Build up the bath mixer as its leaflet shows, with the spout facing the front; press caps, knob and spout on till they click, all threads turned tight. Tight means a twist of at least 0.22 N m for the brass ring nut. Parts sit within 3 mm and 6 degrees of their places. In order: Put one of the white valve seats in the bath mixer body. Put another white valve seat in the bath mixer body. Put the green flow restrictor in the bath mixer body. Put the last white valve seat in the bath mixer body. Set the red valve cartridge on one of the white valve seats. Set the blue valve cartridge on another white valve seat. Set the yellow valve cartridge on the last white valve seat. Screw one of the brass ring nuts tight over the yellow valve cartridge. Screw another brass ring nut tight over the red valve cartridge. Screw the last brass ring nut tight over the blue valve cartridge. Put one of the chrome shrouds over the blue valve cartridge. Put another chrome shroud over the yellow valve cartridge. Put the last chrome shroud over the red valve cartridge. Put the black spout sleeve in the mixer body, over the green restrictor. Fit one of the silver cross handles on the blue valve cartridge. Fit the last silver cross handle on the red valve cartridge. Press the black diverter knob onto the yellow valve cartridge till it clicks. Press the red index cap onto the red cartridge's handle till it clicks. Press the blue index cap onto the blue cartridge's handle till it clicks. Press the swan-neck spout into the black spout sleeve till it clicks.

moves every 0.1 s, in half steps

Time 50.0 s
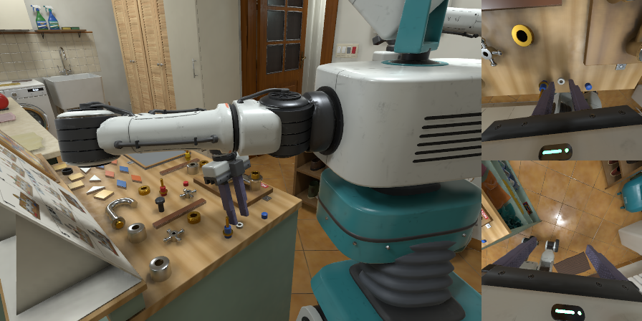C525 R616561458500600500598500519128e684506430 L499617395519597484563500577036e441539347

L500506500
hold
hold
hold
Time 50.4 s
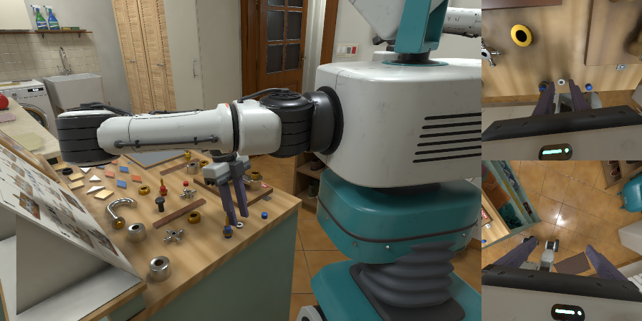C525 R616561458500600500598500519128e684506430 L499618395518597484563500577036e441539347

L503514497
L506526494500500500478
L504520496
hold
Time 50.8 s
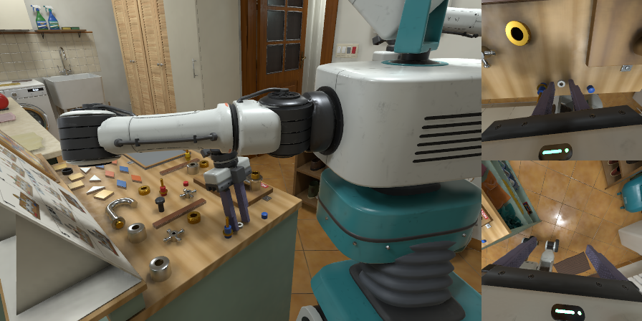C525 R616561458500600500598500519128e684506430 L499622395518597484563500577036e441539348

hold
hold
hold
L500500500500500500492
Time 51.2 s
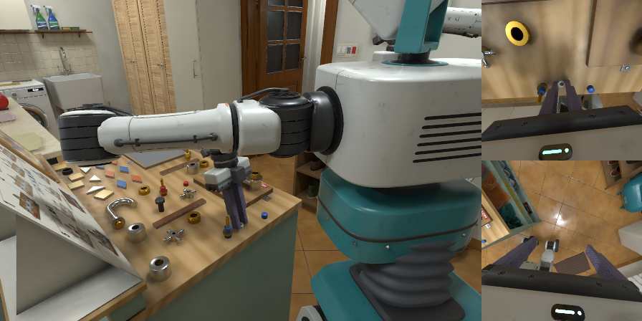C525 R616561458500600500598500519128e684506430 L499622395518597484563500577019e441539348

hold
hold
L500478508500500500504
L502456521
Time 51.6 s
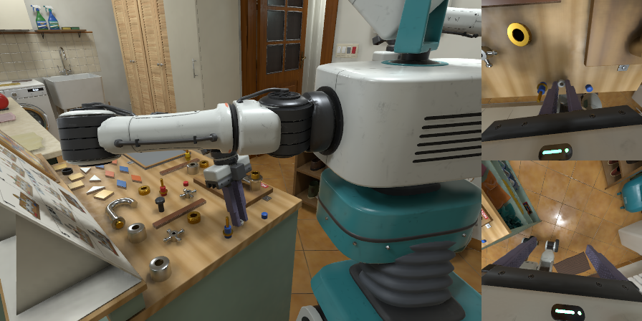C525 R616561458500600500598500519128e684506430 L499618396518597485563500577019e441539348

L511452549503500503500
Re500500500 L521458573504500504500e499480585
L526460586504500504500
L528460590504500504500
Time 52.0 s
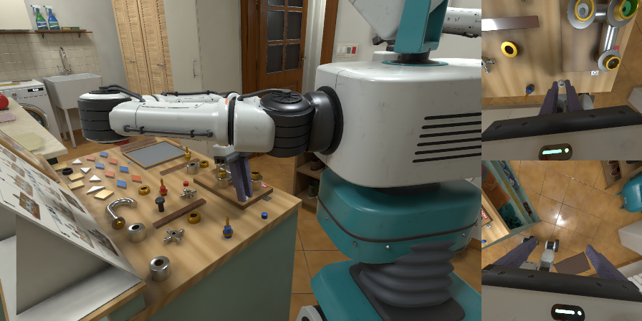C525 R616561458500600500598500519128e684505430 L503610409516598487563500577019e442535364

L529460588504500504500
L527458587504500504500
L526460586504500504500
L526464580504500504500
